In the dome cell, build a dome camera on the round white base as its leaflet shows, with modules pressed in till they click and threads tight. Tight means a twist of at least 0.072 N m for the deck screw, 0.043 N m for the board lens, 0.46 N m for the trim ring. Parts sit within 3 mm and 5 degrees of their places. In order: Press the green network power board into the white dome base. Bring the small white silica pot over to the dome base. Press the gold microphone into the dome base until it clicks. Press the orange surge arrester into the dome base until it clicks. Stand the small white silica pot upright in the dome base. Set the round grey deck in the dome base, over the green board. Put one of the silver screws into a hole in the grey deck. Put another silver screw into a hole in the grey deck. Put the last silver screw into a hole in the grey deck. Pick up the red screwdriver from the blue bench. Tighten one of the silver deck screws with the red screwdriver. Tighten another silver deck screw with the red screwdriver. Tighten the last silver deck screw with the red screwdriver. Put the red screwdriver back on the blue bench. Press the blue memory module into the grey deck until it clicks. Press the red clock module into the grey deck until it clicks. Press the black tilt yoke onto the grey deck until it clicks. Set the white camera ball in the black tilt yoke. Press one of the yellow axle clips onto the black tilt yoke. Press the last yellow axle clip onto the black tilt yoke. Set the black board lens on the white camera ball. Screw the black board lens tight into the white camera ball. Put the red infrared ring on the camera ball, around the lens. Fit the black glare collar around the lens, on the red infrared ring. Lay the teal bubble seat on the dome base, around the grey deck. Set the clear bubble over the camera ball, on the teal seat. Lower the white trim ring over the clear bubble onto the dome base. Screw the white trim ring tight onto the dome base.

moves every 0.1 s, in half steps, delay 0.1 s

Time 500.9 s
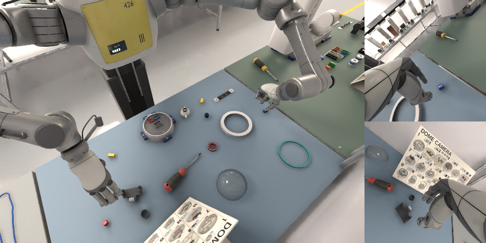C555 R440638290500600500559500419047t513519634i525582636m507583635r488583631e360529303 L586657382501600500534500406015t515471634i516428635m507453580r489457571e579570430

hold
hold
hold
hold
hold
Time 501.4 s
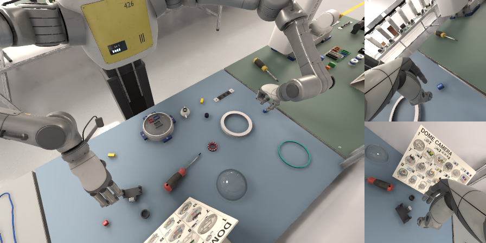C555 R440639289500600500559500419047t513519634i525582636m507583635r488583631e360529303 L587658381500600500534500406015t515471634i516428635m507453580r489457571e578570429

L514512512500504500500
L528528520500508500500
L528540520
L520544514500504500500
L508538510
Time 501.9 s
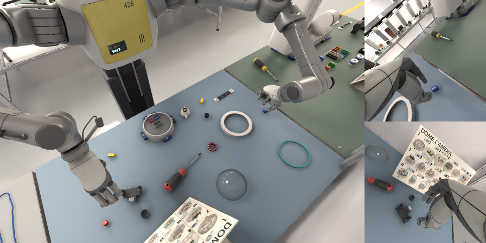C555 R440639289500600500559500419047t513519634i525582636m507583635r488583631e360529303 L591663384500600500531500405015t515471634i516428635m507453580r489457571e578573430

L500524504
L498510502
hold
hold
hold
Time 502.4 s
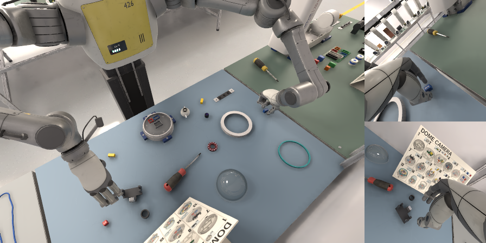C555 R440639289500600500559500419047t513519634i525582636m507583635r488583631e360529303 L592669385500600500530500405015t515471634i516428635m507453580r489457571e578577429

Lt500497500i500503500
Lt501495500i500504500
Li500504500
Lt500496500i500505500
Lt500497500i500505500
Lt501497500i501505500
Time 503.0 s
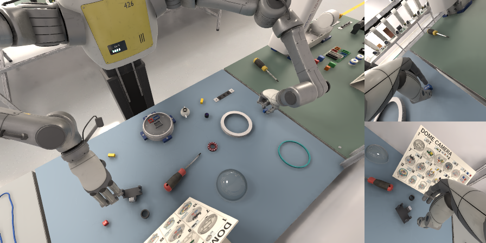C555 R440639289500600500559500419047t513519634i525582636m507583635r488583631e360529303 L592669385500600500530500405007t516466634i517433635m507453580r489457571e578576429

Lt501497500i501505500
Lt501497500i501505500
Lt500499500i500503500
Lt501490497i502510496m500500499r500499499
Lt502479492i503521491m500500496r500500497
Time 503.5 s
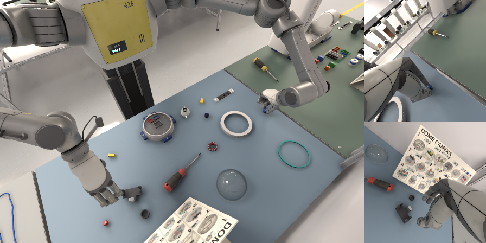C555 R440639289500600500559500419047t513519634i525582636m507583635r488583631e360529303 L592669385500600500530500405002t516463634i517438636m507453580r489457571e578576429

Lt503470486i505528485
Lt503471487m500500497r500500497
Lt503471488i506528486m500500497r500500497
Lt503472488m500500497r500500497
Lt503472488m500500497r500500497
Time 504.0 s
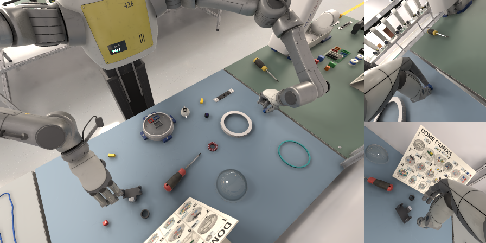C555 R440639289500600500559500419047t513519634i525582636m507583635r488583631e360529303 L592669385500600500530500405000t517461634i517440635m507452575r489457567e578576429

Lt503471487m500500497r500499497
L498494502t503471487m500500497r500499497
L498486502t503471487m500500497r500499497
L498476500t503472487m500500497r500499498
L500464502t503472488m500500497
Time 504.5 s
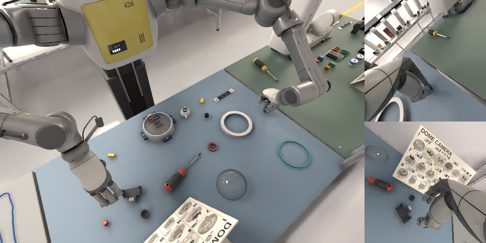C555 R440639289500600500559500419047t513519634i525582636m507583635r488583631e360529303 L592667385500600500530500405000t517461633i517439635m507452571r489456562e578576429

L500462502t503472488m500499497r500498499
L498468502t503472488
L498480502t503472488
Lt503472488
Lt503472488
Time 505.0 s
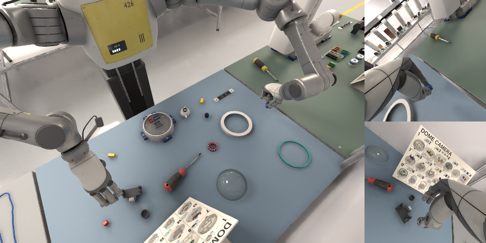C555 R440639289500600500559500419047t513519634i525582636m507583635r488583631e360529303 L592660385500600500530500405000t517461633i517439635m507451568r489453561e579571431

Lt503472488
Lt503472488
Lt503472488 B497499500
Lt503472488 B487498500
Lt503472488 B473495501
Lt503472488 B460493501
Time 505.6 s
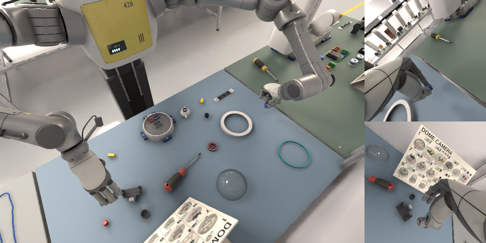C555 R439639291500600501559501419047t513519634i525582636m507583635r488583631e359529305 L591661387500600501530501405000t517461633i517439635m507451568r489453561e577571433

Lt503472488 B449491501
Lt503472488 B442490501
Lt503472488 B439489501
Lt503472488 B441489501
Lt503472488 B446490501
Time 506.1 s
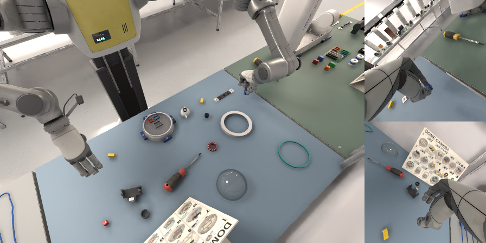C555 R418638313500600500559500419047t513519634i525582636m507583635r488583631e340529324 L569660409500600500530500405000t517461633i517439635m507451568r489453561e558571452

Lt503472488 B455492501
Lt503472488 B467494501
Lt503472488 B480496501
Lt503472488
Lt502472488
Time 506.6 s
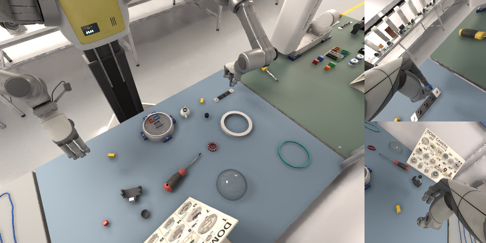C555 R405638325501600500559500419047t513519634i525582636m507583635r488583631e326529338 L556660422500600500531500405000t517461633i517439635m507451568r489453561e543572467

Lt502472488
Lt502472488
Lt502472488
Lt502472488
Lt502472488
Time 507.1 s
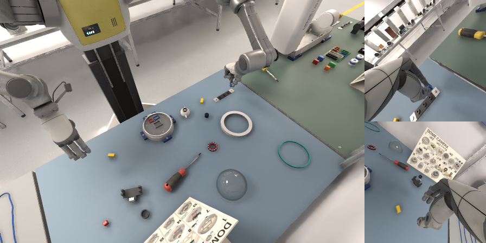C555 R405638325500600500559500419047t513519634i525582636m507583635r488583631e325529338 L557660422500600500531500405000t517461633i517439635m507451568r489453561e543571468

Lt502472488
Lt502472488
Lt502472488
Lt502472488
L494488506t502472488
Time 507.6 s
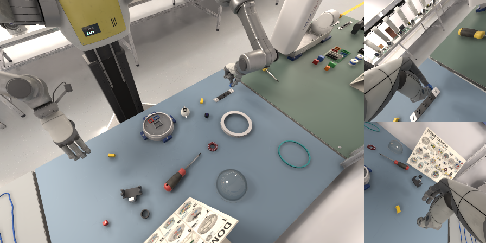C555 R406639325500600500559500419047t513519634i525582636m507583635r488583631e326529338 L557660422500600500531500405000t517461633i517439635m507451568r489453561e543571468

L488478506t502472488
L470464496500498500500t502472488
L452458480500496500500t502472488
L424462462500494500500t502472488
L400472450500492502500t502472488
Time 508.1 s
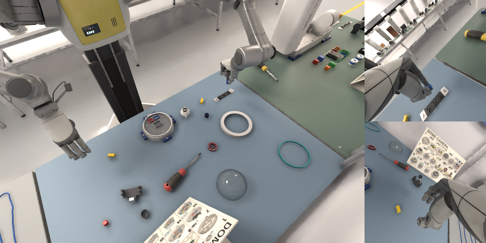C555 R406638325500600500559500419047t513519634i525582636m507583635r488583631e325529338 L549653419501600500533500405000t517461633i517439635m507451568r489453561e543568469

L388482444500490502500t502472488
L384490442500488502500t502472488
L382496442500488502500t502472488
L382500442500490502500t502472488
L382500442500490502500t502472488e468516426
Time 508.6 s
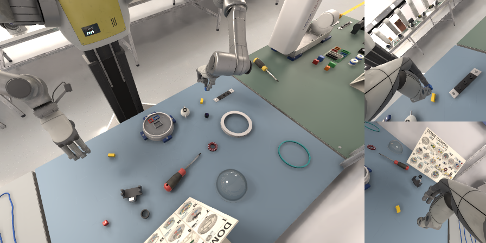C555 R405639325500600500559500419047t513519634i525582636m507583635r488583631e326529338 L520650404500600500541500409000t517461633i517439635m507451568r489453561e540569458

L382498442500490502500t502472488e464516426
L384498442498488500500t502472488
L384500442498488502500t502472488
L384500442498490502500t502472488
L388502444498490502500t502472488
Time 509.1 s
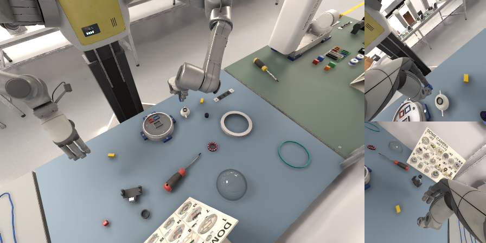C555 R405639325500600500559500419047t513519634i525582636m507583635r488583631e325529338 L490650389501600501550500413000t517461633i517439635m507451568r489453561e531574439

L396506448498490502500t502472488
L408510456498492502500t502472488
L426514466498494502500t502472488
L446518474498494500500t502472488
L468520486t502472488
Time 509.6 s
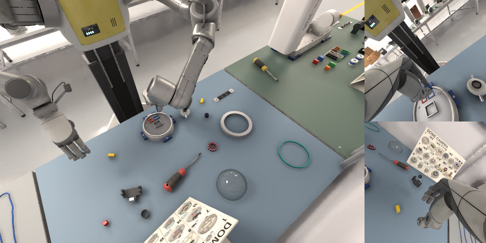C555 R405639325500600500559500419047t513519634i525582636m507583635r488583631e325529338 L466652376500600501556500417000t517461633i517439635m507451568r489453561e517579424

L484516494t502472488
L496508500t502472488
L500502502t502472488
Lt502472488
Lt502472488i506529486
Lt502472488
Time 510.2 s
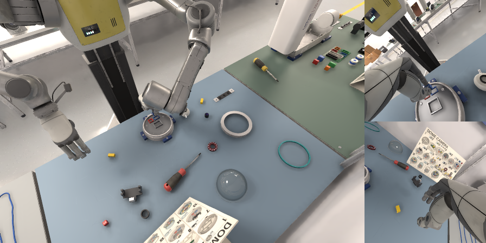C555 R405639325500600500559500419047t513519634i525582636m507583635r488583631e326529338 L463655375500600500557500418000t517461633i517439635m507451568r489453561e514582421

Lt502472488
Lt502472488
Lt502472487
Lt502472487
L502498504t502472487
Lt502472488
Lt501472488
Lt501472488i506529485
Lt501472488
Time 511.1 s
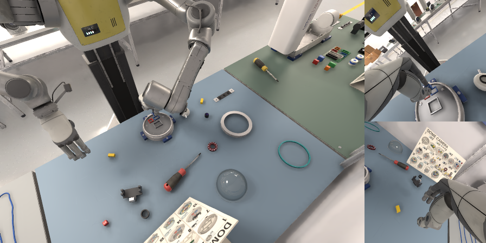C555 R405639325500600500559500419047t513519634i525582636m507583635r488583631e325529338 L463655375500600500557500418000t517461633i517439635m507451568r489453561e514582421

L500506504t501472488
L502520506500500502500t501472488
L502528508t501472488
L502524506t501472488
L500516504t501472488
L500510502t501472488
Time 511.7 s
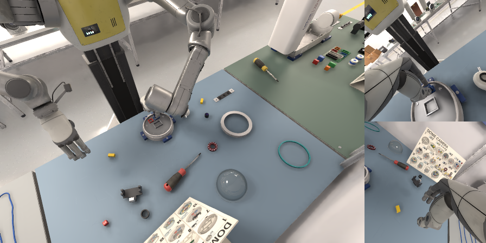C555 R405639325500600500559500419047t513519634i525582636m507583635r488583631e325529338 L463660375499600500557501418000t517461633i517440635m507451568r489453561e514585422

L500508502t501472488
Lt501472488
Lt501472488
Lt501472488
Lt501472488
